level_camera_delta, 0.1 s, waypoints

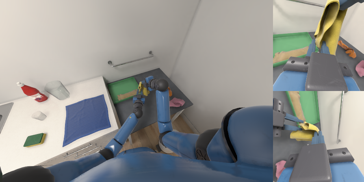R 57 529 500, -40 61 68, -30 -79 53, 2. L 30 643 494, 10 15 98, 100 1 -10, 23. Base. Head -10 52. Camera 1611, 0 79 61, 100 0 0

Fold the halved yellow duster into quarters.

R500501500499500499502 L500500500501500499502
